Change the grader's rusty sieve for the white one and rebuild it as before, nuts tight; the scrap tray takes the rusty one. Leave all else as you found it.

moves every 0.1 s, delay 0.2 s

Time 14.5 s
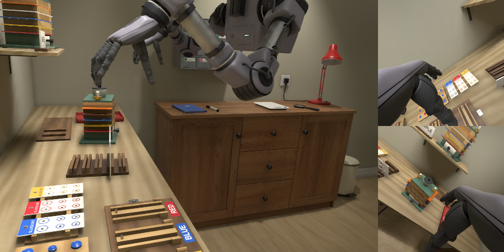C515 R455520600500600500406500466096t515488623i526605624m505606625r484606622l460602603e500501681 L466520416500600500594500534096t515512623i526395624m505394625r484394622l460398603e545521454

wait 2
Rr501490501l500498501
Rr504458494l505476507
Rr505437467l511447495
Rr504449447l512440467
Rr501477457l507461453
Rr500496479l502489466
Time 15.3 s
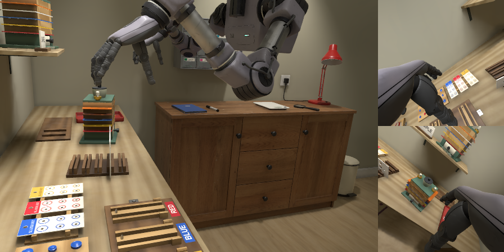C515 R455520600500600500406500466096t515488623i526605624m505606625r489550603l469561606e500501681 L466520416500600500594500534096t515512623i526395624m505394625r484394622l460398603e545521454

Rr500499493l499501485
Rr500500495l500501494
Rr500501496 Lt507496501i500497499m500499500
Rl500500498 Lt537474501i501491496m500491499r500496499
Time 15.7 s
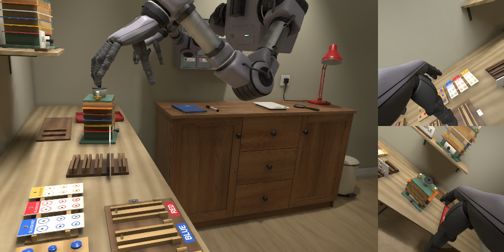C515 R455520600500600500406500466096t515488623i526605624m505606625r489539569l473538563e500501681 L466520416500600500594500534096t515512623i526395624m505394625r484394622l460398603e545521454

Lt558443487i503475486m500478495r499486495l499495497
Lt550418467i504468477m500461483r497472485l498490493
Lt510412453i504470475m500465479r497469480l496483486
Lt486438464i502485485l496484484
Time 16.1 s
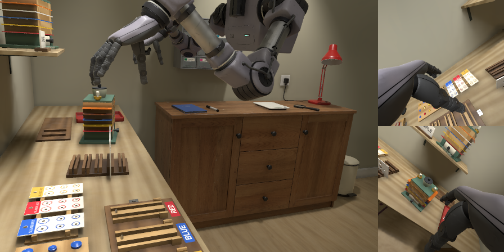C515 R455520600500600500406500466096t515488623i526605624m505606625r489540566l473538560e500501681 L466520416500600500594500534074t574460612i528373613m505370620r482379616l459393600e545521454

Li501496496m500491491r499491492l498493493
Lt490491496i500499499m500499499
Lt492501505i499507506m500523516r501512510l500499498
Lt490510513i498517514m500581519r506560520l505525514
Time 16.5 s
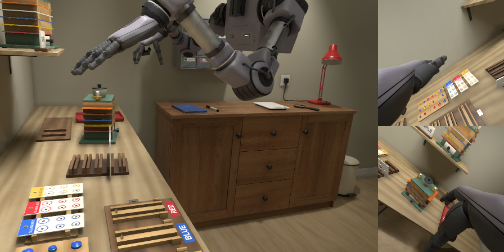C515 R455520600500600500406500466096t515488623i526605624m505606625r489540566l473538560e500501681 L466520416500600500594500534031t561400576i530360601m505348603r480358601l457382590e545521454

Lt483517516i497524517m500606480r509598492l514566506
Lt479518512i498516511m500581444r507587450l516580473
Lt482513506i499511506m500534448r503543439l510553449
Lt491507502i499508503
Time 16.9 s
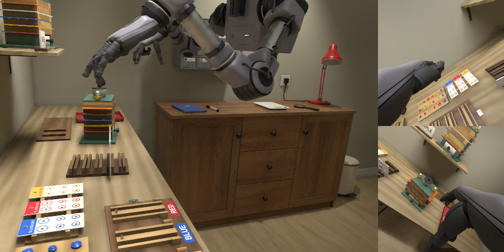C515 R455520600500600500406500466096t515488623i526605624m505606625r489540566l473538560e500501681 L466520416500600500594500534000t547411590i528380617m505446607r488441611l467430604e545521454

Lt496504502m500500493
Lt498501501m500499495
Lt499501501m500499496
R501501499499500499500 Lt499500499
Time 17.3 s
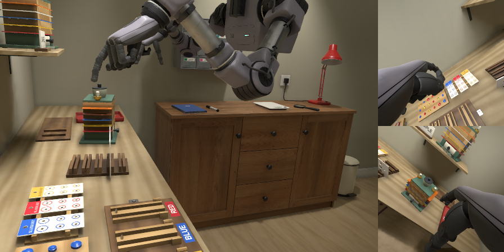C515 R455520600500600500406500466096t515488623i526605624m505606625r489540566l473538560e500501681 L466520416500600500594500534000t533422595i526390621m505460566r489462559l473464555e545521454

R503501496497501497500
R505502494494502494500
R507502492492503492500
R509502490490504490500
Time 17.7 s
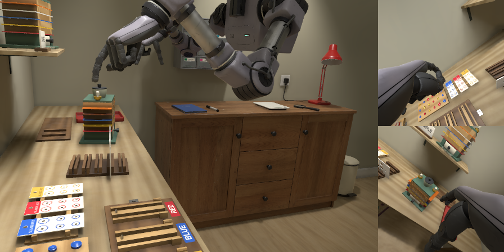C515 R456520599503600497406502467096t515488623i526605624m505606625r489540566l473538560e500502681 L466520416500600500594500534000t532422594i526390621m505460564r489462559l473464554e545521454

R510502487488504487500
R511501485486505484500
R512498484484507482500
R513496483483509479500
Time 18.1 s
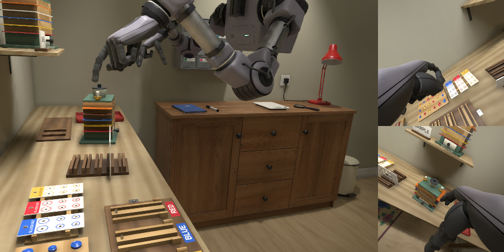C515 R461521593519596480405513471096t515488623i526605624m505606625r489540566l473538560e501504680 L466520416500600500594500534000t532422594i526390621m505460564r489462559l473464554e545521454

R513493482482510476500
R511488482480512474500
R508484483478514470500
R504480485478515467500
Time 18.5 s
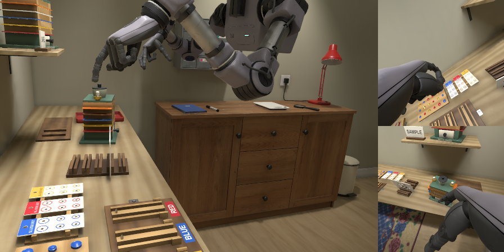C515 R467518584543576451410537478096t515488623i526605624m505606625r489540566l473538560e503507679 L466520416500600500594500534000t532422594i526390621m505460564r489462559l473464554e545521454

R499476486477516464500
R493472489477517460500
R485471495477518458500
R475470501476519454500
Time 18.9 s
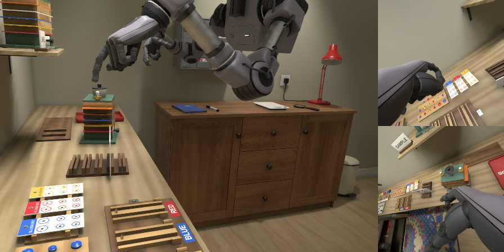C515 R468504576553520418437574477096t515488623i526605624m505606625r489540566l473538560e505511678 L466520416500600500594500534000t532422594i526390621m505460564r489462559l473464554e545521454

R467473508476519451500
R457476515475519447500
R448483524474519444500
R443493533473517444500
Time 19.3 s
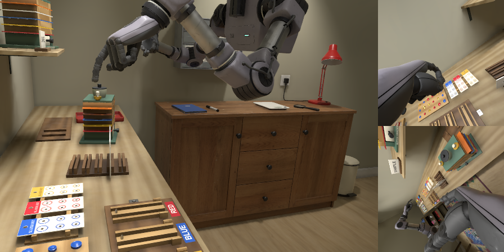C515 R455491578525464410483590459096t515488623i526605624m505606625r489540566l473538560e509516676 L466520416500600500594500534000t532422594i526390621m505460564r489462559l473464554e545521454

R439503541471516443500
R438510547469515441500
R442512548467514443500
R446512546465512445500
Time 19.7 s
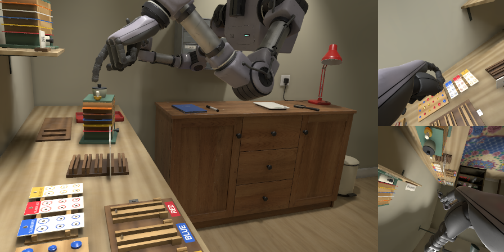C515 R424488598449437441538545419096t515488623i526605624m505606625r489540566l473538560e514521675 L466520416500600500594500534000t532422594i526390621m505460564r489462559l473464554e545521454

R451512541463509447500
R459513532461506448500
R467519524460504448500
R474528515460501448500
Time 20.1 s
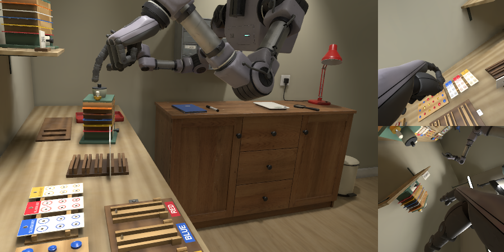C515 R403494617408470474534473410096t515488623i526605624m505606625r489540566l473538560e516523674 L466520416500600500594500534000t532422594i526390621m505460564r489462559l473464554e545521454

R480533505461498449500
R485532495464496451500
R489524485470496455500
R492509477481495462500
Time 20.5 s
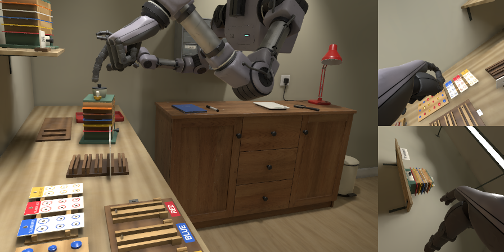C515 R393509623408530473488416448096t515488623i526605624m505606625r489540566l473538560e515523673 L466520416500600500594500534000t532422594i526390621m505460564r489462559l473464554e545521454

R495494474491493470500
R499486475499491478500
R502486477504490483500
R503493481508491486500
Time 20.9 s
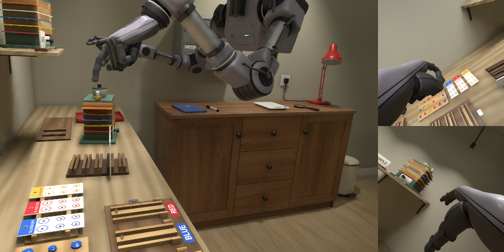C515 R391513612436562454448422467096t515488623i526605624m505606625r489540566l473538560e506521671 L466520416500600500594500534000t532422594i526390621m505460564r489462559l473464554e545521454

R501503486512493488500
R498514492514494490500
R496522494516495490500
R496527494516495491500
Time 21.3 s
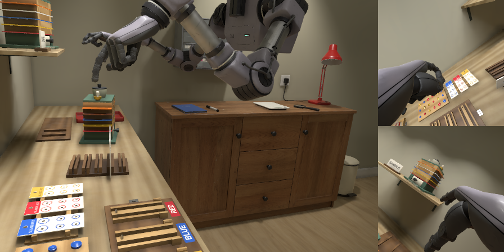C515 R392513605456579457438439451096t515488623i526605624m505606625r489540566l473538560e497521663 L466520416500600500594500534000t532422594i526390621m505460564r489462559l473464554e545521454

R498527492515495491500
R500525491515494491500
R503522489514493491500
R505519488512492491500
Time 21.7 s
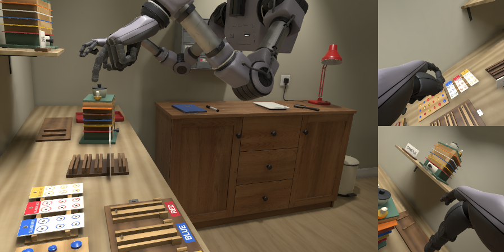C515 R391525603471592473435461434096t515488623i526605624m505606625r489540566l473538560e489525648 L466520416500600500594500534000t532422594i526390621m505460564r489462559l473464554e545521454

R507515487511492492500
R508512487510492493500
R508509488508492493500
R508507489507492493500
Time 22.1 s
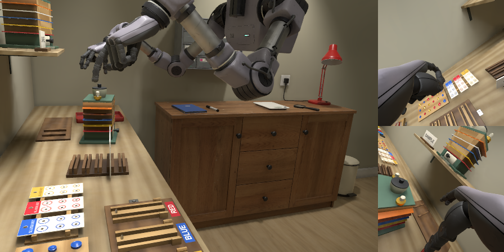C515 R394533598486598488440482422096t515488623i526605624m505606625r489540566l473538560e484526635 L466520416500600500594500534000t532422594i526390621m505460564r489462559l473464554e545521454

R507505490506493495500
R506503491505495496500
R506502493504495496500
R504501495503496497500
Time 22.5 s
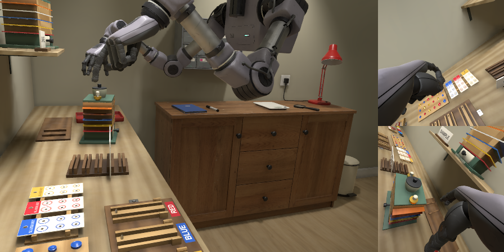C515 R397536593496600496448495414096t515488623i526605624m505606625r489540566l473538560e480525627 L466520416500600500594500534000t532422594i526390621m505460564r489462559l473464554e545521454

R503501496502498498500
R501500498501499499500
R500500500
hold
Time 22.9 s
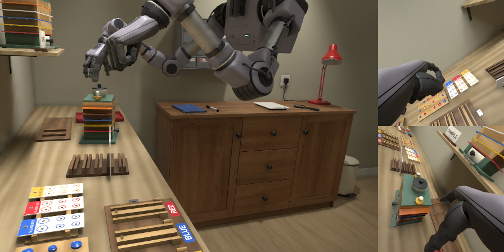C515 R399536591500600500453500412096t515488623i526605624m505606625r489540566l473538560e479524624 L466520416500600500594500534000t532422594i526390621m505460564r489462559l473464554e545521454

hold
hold
B498497502
B491489511
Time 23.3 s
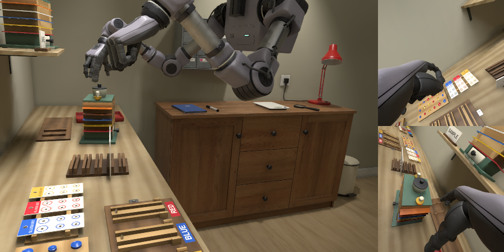C515 R399536591500600500453500412096t515488623i526605624m505606625r489540566l473538560e479524624 L466520416500600500594500534000t532422594i526390621m505460564r489462559l473464554e545521454

B481476522
B473466531
B468460536
B469461535
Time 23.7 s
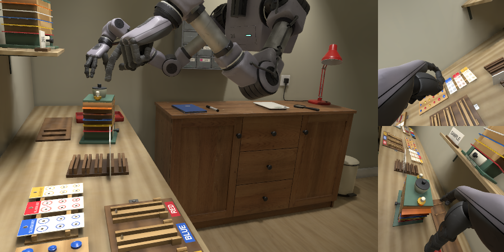C515 R401536592500600500458500409096t515488623i526605624m505606625r489540566l473538560e479524629 L479520420500600500592500539000t532422594i526390621m505460564r489462559l473464554e555521464

B475468529
B484479519
hold
hold
